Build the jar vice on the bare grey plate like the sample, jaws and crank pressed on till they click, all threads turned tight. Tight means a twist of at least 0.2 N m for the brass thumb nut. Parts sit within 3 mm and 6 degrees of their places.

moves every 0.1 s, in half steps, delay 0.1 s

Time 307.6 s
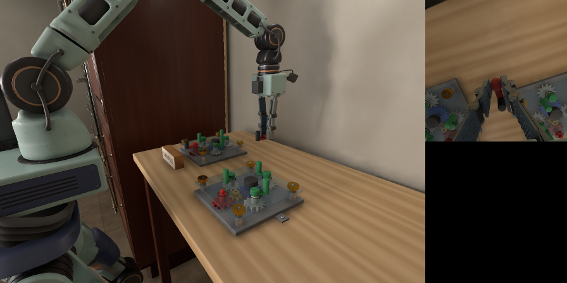C519 R541550422502600501544500410021e467439396

R434500402498496502500
R434500402498494502500
R432500402
R432500402500496502500
R434500402500496502500
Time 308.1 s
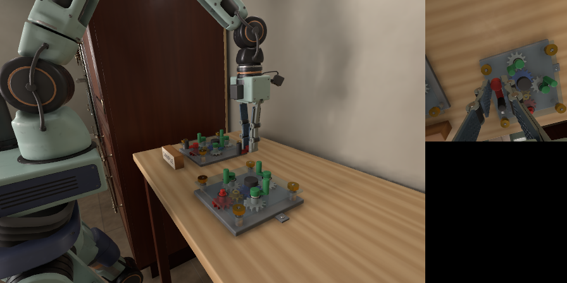C519 R523550395502600500548499412021e454426382

R436508404
R440518411498498502500
R452532429498496502500
R467544451
R483540476
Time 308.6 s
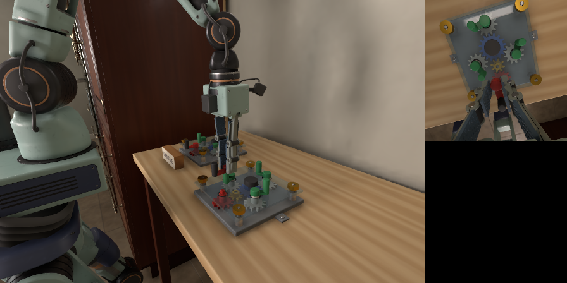C519 R507554370502600501551500414021e446420372

R494528492
R498514500
hold
hold
hold
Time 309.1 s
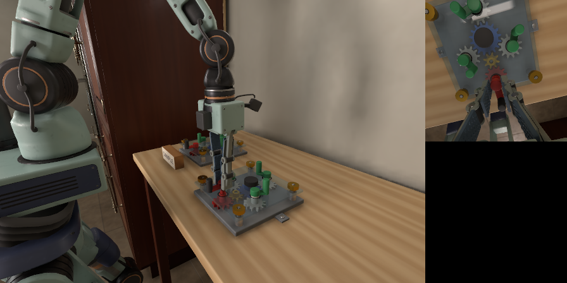C519 R505561367501600500551499414021e450422372

R500502500500502500500
R500506500
R500510500500502502500
R500510500
R502510500
R500510500
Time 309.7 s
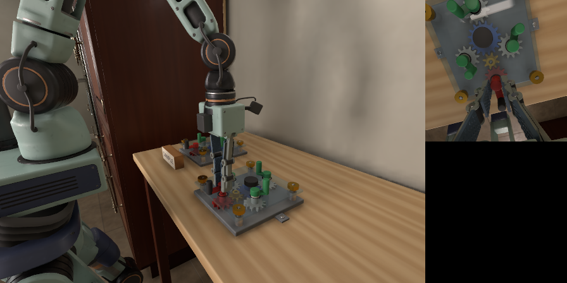C519 R505562367500600500550500413021e451423372

R500510500
R500510500
hold
hold
hold
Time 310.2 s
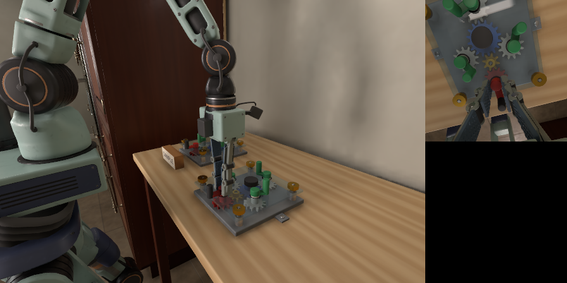C519 R505565367500600500550499413021e453424372

R500506498
R500510498502500500500
R500512500
R500516500
R500520500500500500500
R500524500
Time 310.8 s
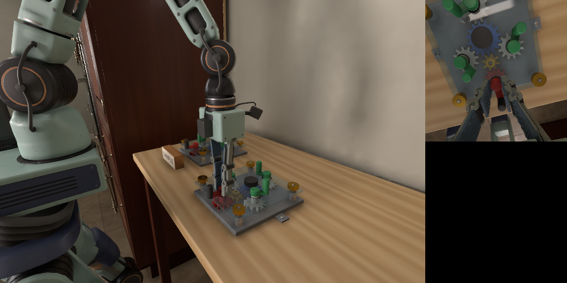C519 R505565367501600500550500413021e454424372

R500522500
hold
hold
R500512500
R500502500
R500500500
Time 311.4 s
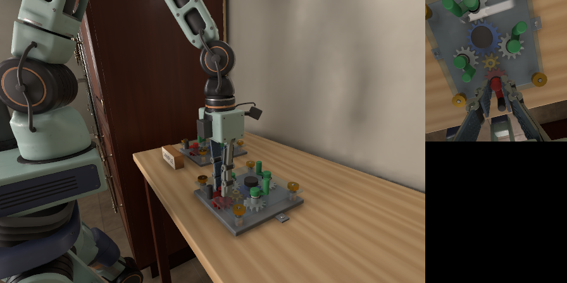C519 R505565367501600500550500413021e454424372

R500500500500500500512
hold
hold
hold
hold
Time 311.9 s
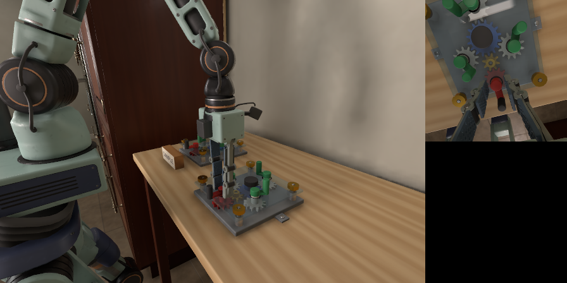C519 R505565367501600500550500413033e453424372

hold
R500488500
R500472500500500500540
R500444500500500500540
R500422500500500500540
R500404500500500500540
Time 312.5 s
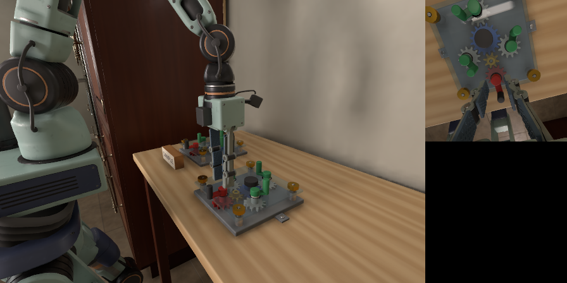C519 R505556367501600500550500413033e448421371

R498400500500500500540
R486412500500500502540
R472432499500500502540
R456462501500500502533
R446486501
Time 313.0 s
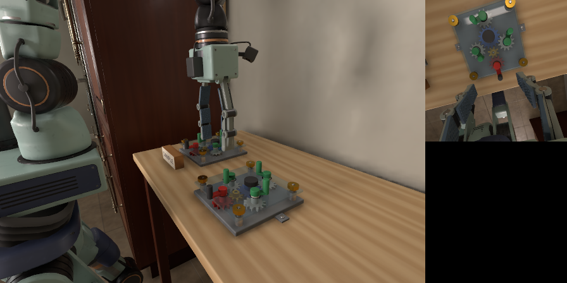C519 R500534367502600500550500413088e428415368

R456498501
R472500501
hold
R496500500
hold
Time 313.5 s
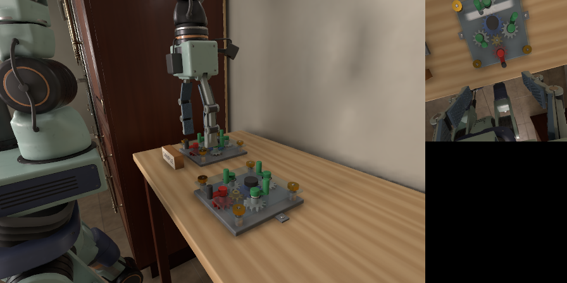C519 R492533367501600500550500413100e419414366

hold
hold
hold
hold
hold
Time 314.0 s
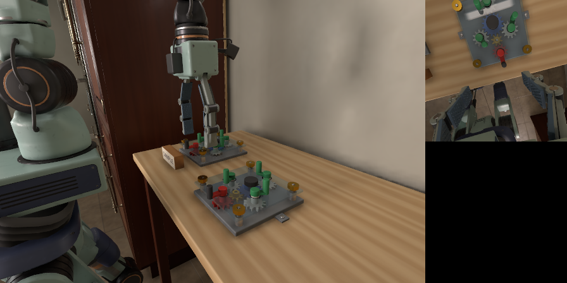C519 R492533367501600500550500413100e419414366

hold
hold
hold
hold
hold
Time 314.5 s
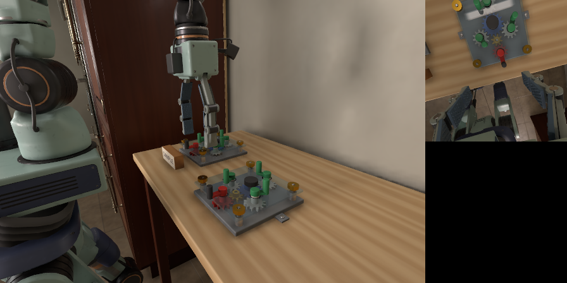C519 R492533367501600500550500413100e419414366

done
